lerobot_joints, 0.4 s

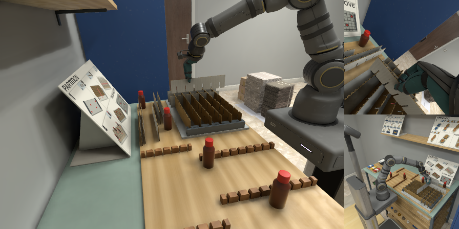R joints 26 19 -1 97 -41 52 82, 443 -289 165, -2 1 -100, 5 -100 -1, 0, tips 13 34 105, 16 45 105, 3 44 104. Torso joints 583. Base. Camera 662 514 402, -15 -89 -44, -98 19 -5
{"j1.pos": 25.9, "j2.pos": 19.1, "j3.pos": -0.9, "j4.pos": 97.0, "j5.pos": -41.0, "j6.pos": 52.4, "j7.pos": 82.3, "grip.pos": 0, "thumb_x.pos": 12.9, "thumb_y.pos": 33.6, "thumb_z.pos": 104.7, "index_x.pos": 16.3, "index_y.pos": 44.7, "index_z.pos": 104.9, "middle_x.pos": 3.5, "middle_y.pos": 43.8, "middle_z.pos": 104.4, "t1.pos": 582.8, "forward.pos": 0.0, "left.pos": 0.0, "turn_left.pos": 0.0}

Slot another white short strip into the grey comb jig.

{"j1.pos": 26.3, "j2.pos": 20.3, "j3.pos": -1.4, "j4.pos": 96.9, "j5.pos": -41.7, "j6.pos": 50.8, "j7.pos": 82.8, "grip.pos": 0, "thumb_x.pos": 14.0, "thumb_y.pos": 46.5, "thumb_z.pos": 100.1, "index_x.pos": 16.4, "index_y.pos": 36.3, "index_z.pos": 101.6, "middle_x.pos": 3.8, "middle_y.pos": 39.7, "middle_z.pos": 102.2, "t1.pos": 582.8, "forward.pos": 0.1, "left.pos": 0.1, "turn_left.pos": 0.0}
